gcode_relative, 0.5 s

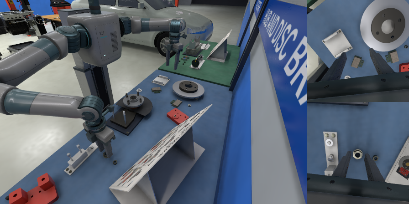R 486 -500 31, 0 0 -100, 100 -10 0, 42. L 500 199 181, 0 0 -100, 92 -38 0, 71. Base. Camera 838 -722 607, -36 70 -62, 88 48 2

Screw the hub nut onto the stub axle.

T1 G91 G1 X-0.5 Y0.2 Z-5.8
